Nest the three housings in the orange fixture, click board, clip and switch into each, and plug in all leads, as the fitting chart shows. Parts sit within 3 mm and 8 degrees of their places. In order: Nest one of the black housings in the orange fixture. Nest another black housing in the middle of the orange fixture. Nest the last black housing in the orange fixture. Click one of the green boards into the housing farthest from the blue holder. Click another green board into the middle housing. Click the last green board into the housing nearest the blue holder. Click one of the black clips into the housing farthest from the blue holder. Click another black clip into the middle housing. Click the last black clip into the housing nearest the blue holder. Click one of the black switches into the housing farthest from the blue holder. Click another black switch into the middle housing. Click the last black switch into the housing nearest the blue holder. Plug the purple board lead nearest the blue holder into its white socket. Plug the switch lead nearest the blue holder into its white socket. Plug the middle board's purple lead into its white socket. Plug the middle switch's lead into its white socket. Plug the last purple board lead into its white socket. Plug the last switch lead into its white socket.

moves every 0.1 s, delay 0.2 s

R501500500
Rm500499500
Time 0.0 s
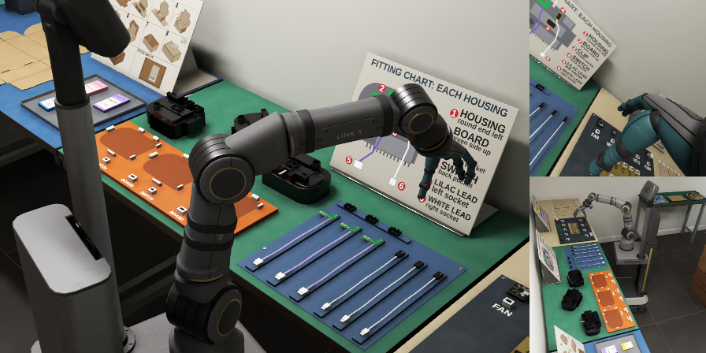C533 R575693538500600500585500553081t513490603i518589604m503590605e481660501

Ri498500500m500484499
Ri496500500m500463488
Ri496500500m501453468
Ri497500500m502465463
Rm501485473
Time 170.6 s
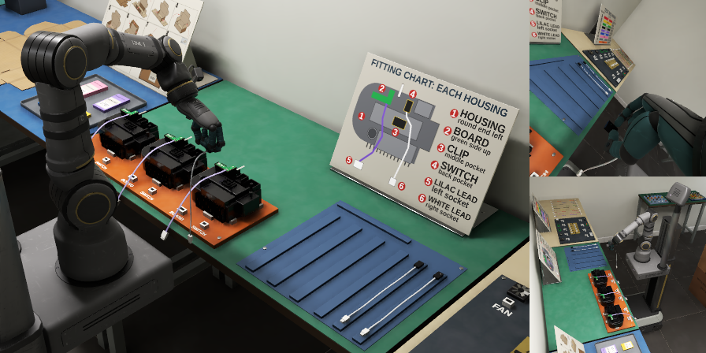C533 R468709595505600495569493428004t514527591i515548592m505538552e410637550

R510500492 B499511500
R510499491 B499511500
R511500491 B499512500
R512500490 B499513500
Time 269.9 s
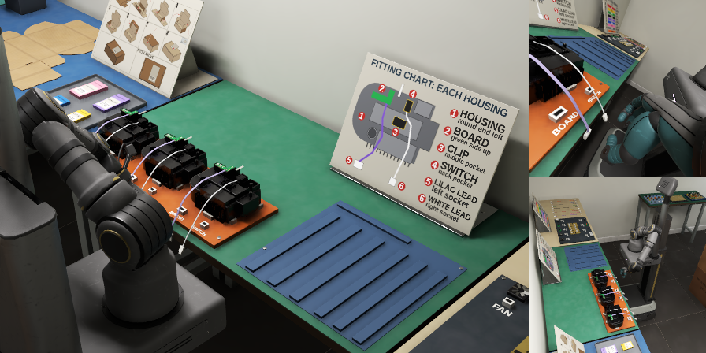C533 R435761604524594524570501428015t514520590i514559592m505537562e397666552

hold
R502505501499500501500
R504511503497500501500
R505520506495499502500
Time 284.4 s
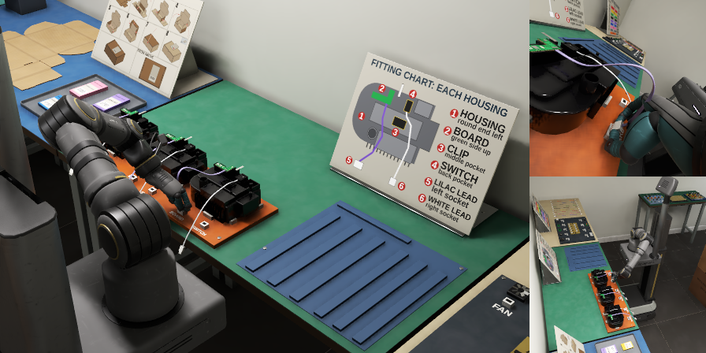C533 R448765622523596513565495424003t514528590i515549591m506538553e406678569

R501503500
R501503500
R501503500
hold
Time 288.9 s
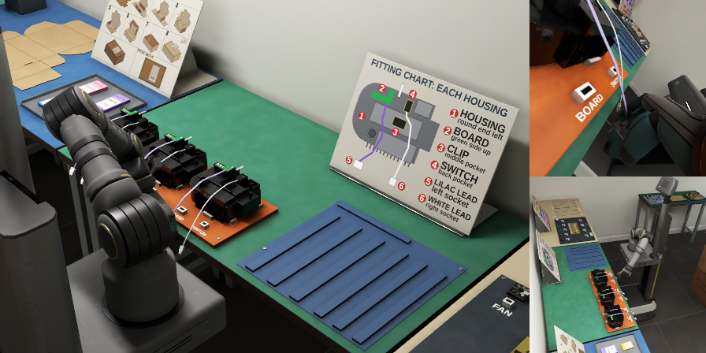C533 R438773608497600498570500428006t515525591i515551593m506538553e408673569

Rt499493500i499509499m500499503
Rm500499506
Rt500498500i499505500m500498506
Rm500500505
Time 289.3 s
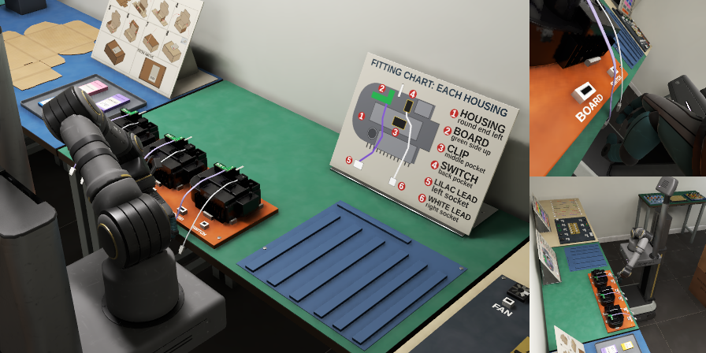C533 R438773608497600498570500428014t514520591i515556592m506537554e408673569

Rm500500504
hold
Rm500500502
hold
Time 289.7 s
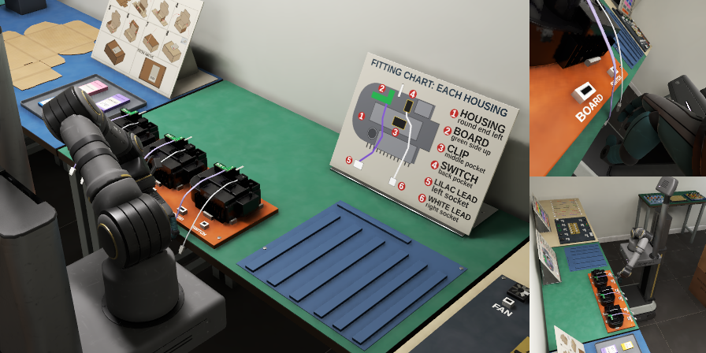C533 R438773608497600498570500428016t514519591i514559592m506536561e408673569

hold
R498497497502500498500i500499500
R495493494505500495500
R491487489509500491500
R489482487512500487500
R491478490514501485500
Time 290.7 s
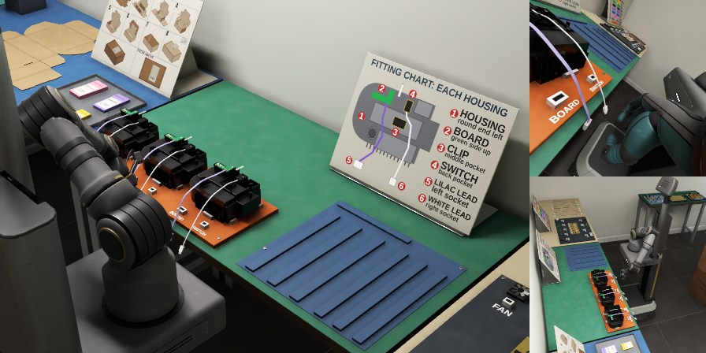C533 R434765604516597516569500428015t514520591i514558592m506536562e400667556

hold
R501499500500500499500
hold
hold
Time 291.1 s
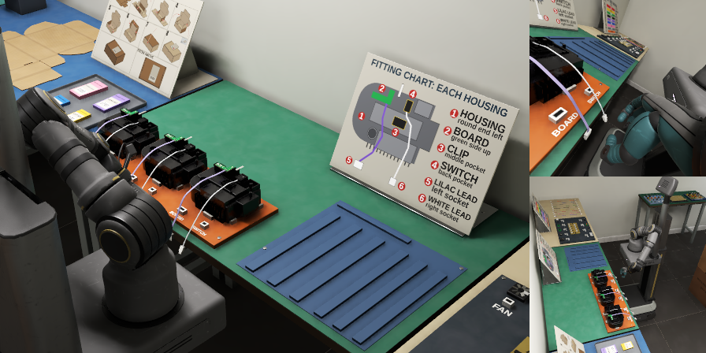C533 R435760604524594524569501428015t514520591i514558592m506536562e397665552

R502505501498500501500
R504511503496500502500
R506520506493499504500
R508525508491499505500
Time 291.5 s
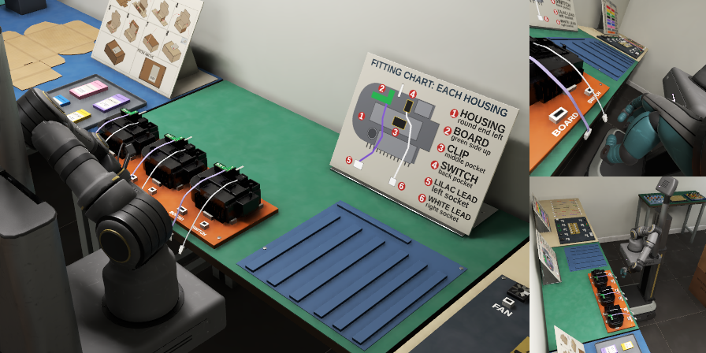C533 R435761605524594523569500428015t514520591i514558592m506536562e397666552

R507523508492499505500
R506517506494499504500
R503509503
hold
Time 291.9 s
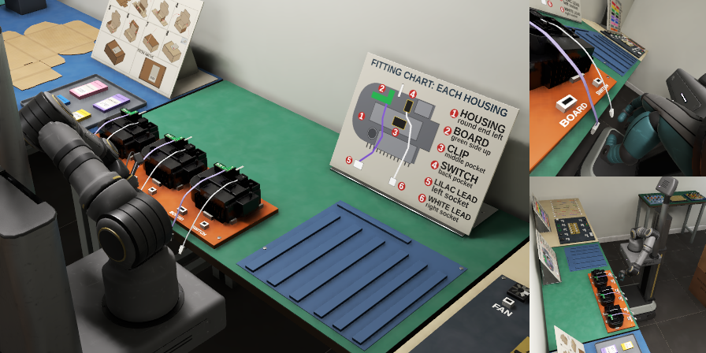C533 R437769607520597514570496429015t514520591i514558592m506536562e399672560

hold
hold
hold
hold
hold
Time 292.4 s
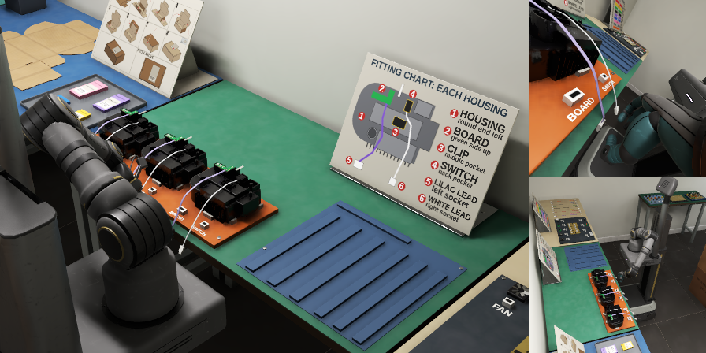C533 R437771607518598512571496429015t514520591i514558592m506536562e400674562

R502499501
hold
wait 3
R503504501
R505508502499500501500
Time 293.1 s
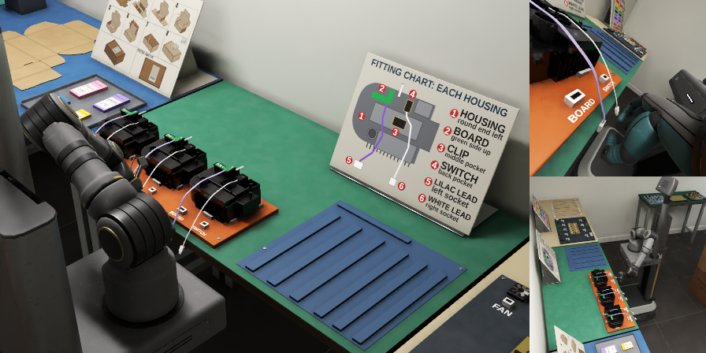C533 R438771608518598512571496429015t514520591i514558592m506536562e400674562

R508512503
R509511504
R508508505
R507505504
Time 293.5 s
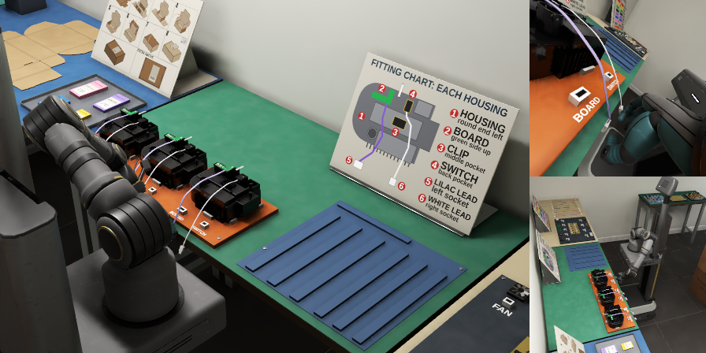C533 R439774609517598511571496429015t514520591i514558592m506536562e400675564

R504502503
R503501501
hold
hold
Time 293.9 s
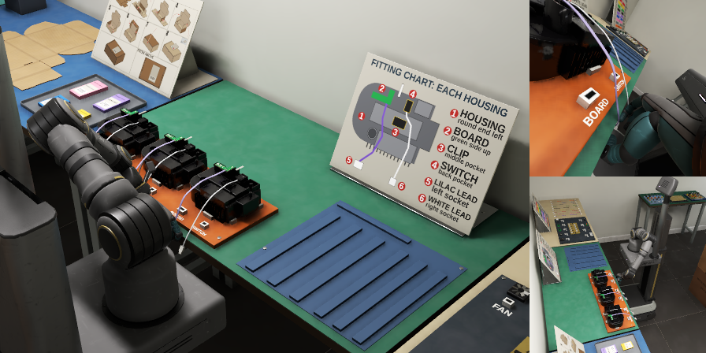C533 R441776610517598511571496429015t514520591i514558592m506536562e401678566

Rt500505500i500495500
hold
Ri501495500
Ri501495500
Rt501502500i501495500
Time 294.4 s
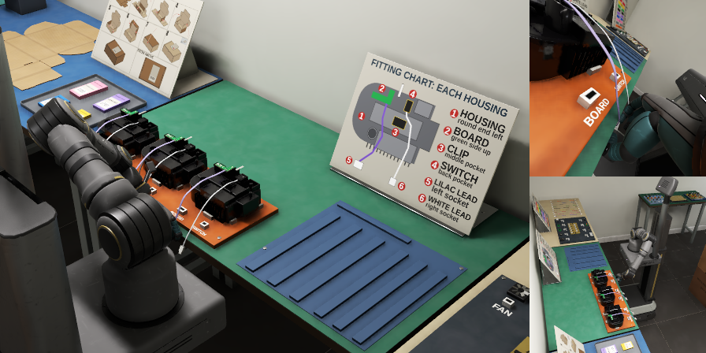C533 R441776610517598511571496429009t514524591i514554592m506536562e401678566

Ri500495500
Rt500499499i500499499
Rt500502498i501496498m500500499
Rt500506497i501494496m500500497
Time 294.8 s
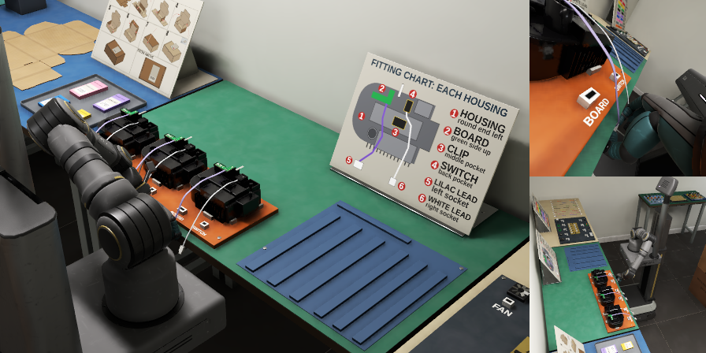C533 R441776610517598511571496429006t515525591i515550593m506536562e401678566

Rt500504498i501496498
Rt500504499m500500497
Ri501496499m500500497
hold
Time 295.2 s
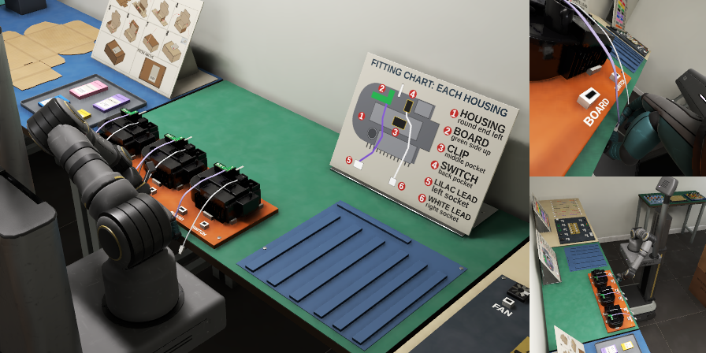C533 R441776610517598511571496429005t514525590i515549591m506536559e401678566

Rm500500497
hold
hold
R500496500499500502500t501507497i501494497m500501498
R500491499497500504500t501509496i501491495
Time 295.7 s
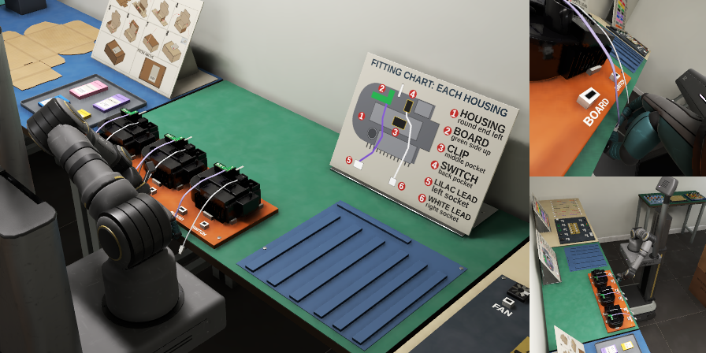C533 R441776610517598511571496429005t514525591i516549592m506536556e401678566

R499483498493500508500
R498476497490500511500t502510496i502490495m500501499
R499472500490501511500
R501471505493501507500
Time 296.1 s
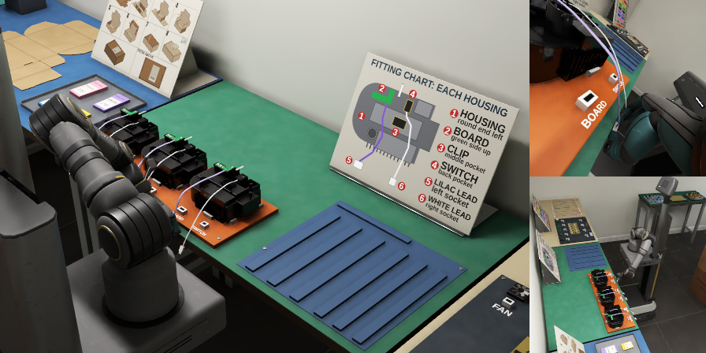C533 R441774610514599509571496429005t514525590i515549592m506537554e403675566

R505473513501501499500
R509477520508500491500
R514485525512500488500
R517494525512500488500t501512495i501490494
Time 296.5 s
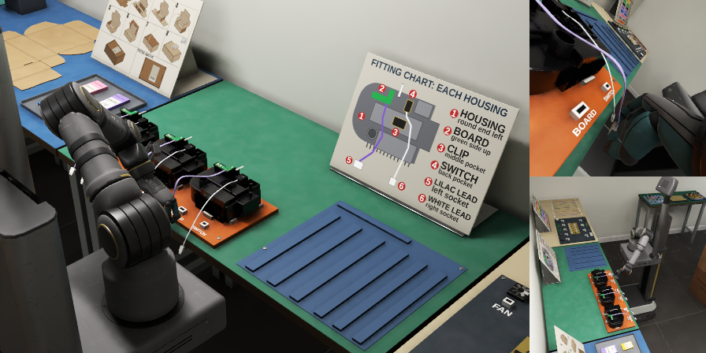C533 R440764611504600499570497429005t515525591i517549592m506538553e408670566

R517503521508500491500t501511495i501491495
R513507515505500495500t501512495i500490494
R508507508t501510495
R504503503
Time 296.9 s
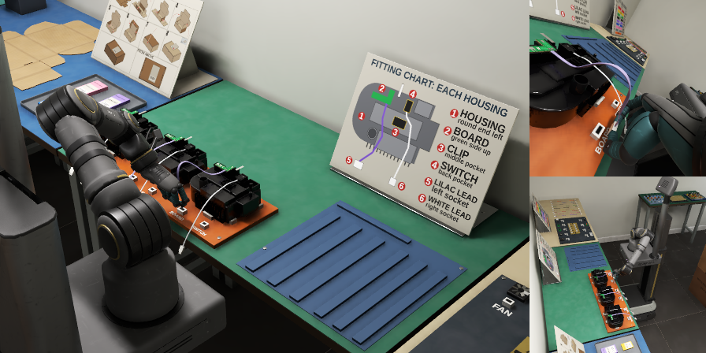C533 R446760620518598513570497429005t515526591i518549592m506538553e406672567

Ri502490495
hold
hold
hold
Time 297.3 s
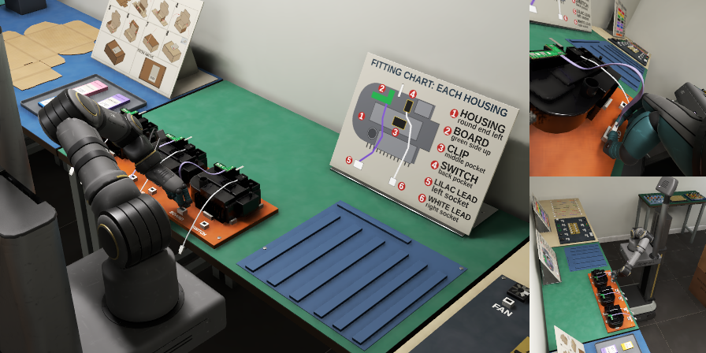C533 R448762622519597514570497428005t515526591i515549592m506538553e407674568

R500500499500500498500
R500501499501500497500
R499503499
R500503499
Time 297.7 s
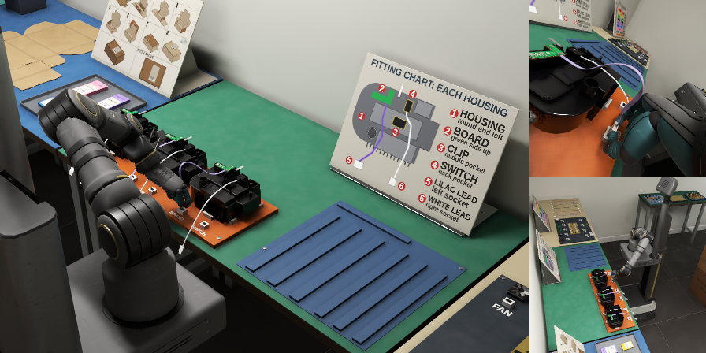C533 R448762622520597514570496428005t515526591i515549592m506538553e406675568

R501504499
hold
R501502500
Rt501512495i502489494
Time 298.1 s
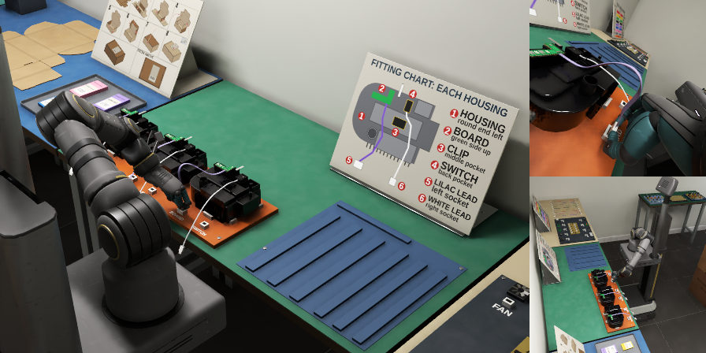C533 R447763622522596515570495428005t515525591i515549592m506538553e405676568

Rt501510495i502490494
Rt501513494i502488493
Rt502515493i503487492
Rt502516492i502485490
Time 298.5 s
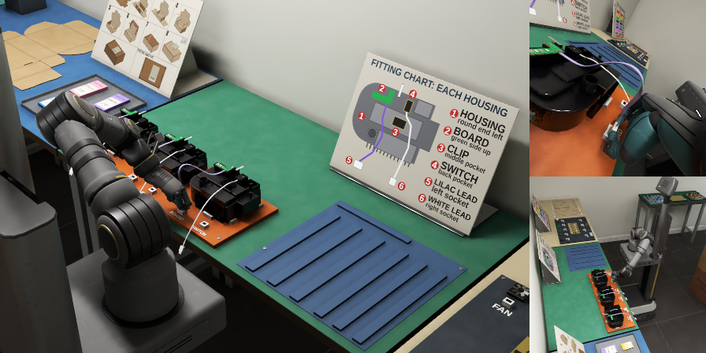C533 R447763622522596515570495428005t515525591i515549592m506538553e405676568

Rt502518490i500483488
Rt503520489i503481487
Rt503521488i504481486
hold
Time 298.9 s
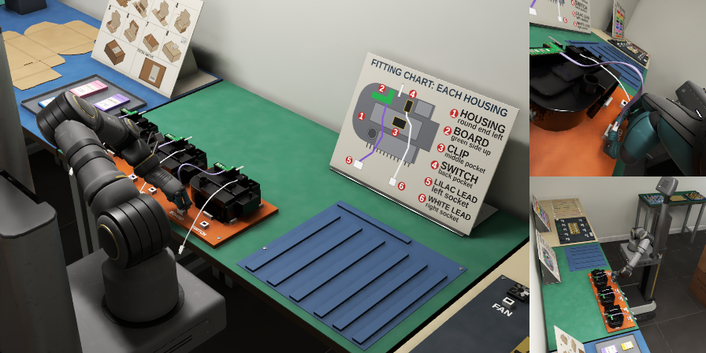C533 R447763622522596515570496428005t515526591i516549592m506538553e405676568

R501499500
R500498500
R500497501
R500498501t502517490i503484489m500500499
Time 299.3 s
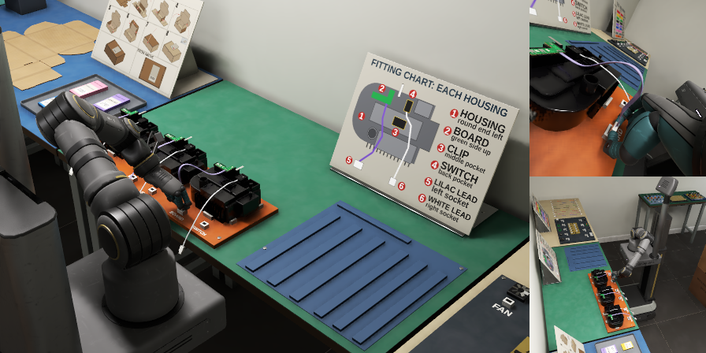C533 R447763622522596515570496428005t515526591i515549592m506538553e405676568

R500500501t501513493i502488492
R501502500t501510495i502490494
R501502500
R501502499
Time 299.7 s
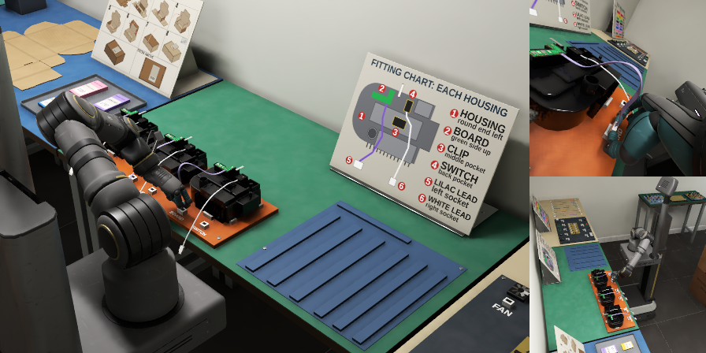C533 R447763622522596515570495428005t515526591i518549592m506538552e405676568

hold
hold
Rt502512495i501488493
Rt502514493i501486491
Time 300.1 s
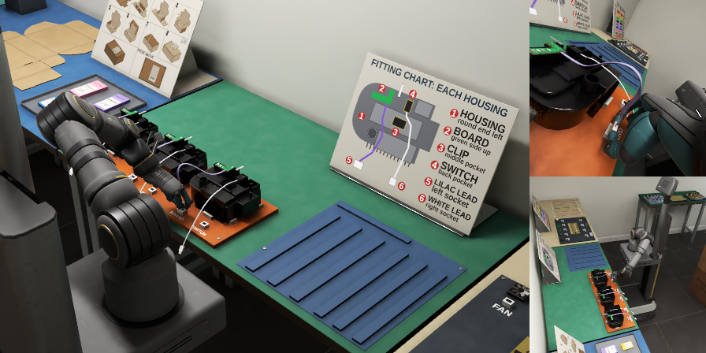C533 R447763622522596515570495428005t515526590i517549592m506538552e405676568

Rt502516492i503485490
R501501500t502518490i504484489
Rt502521488i504481486
R501499500
R501498500
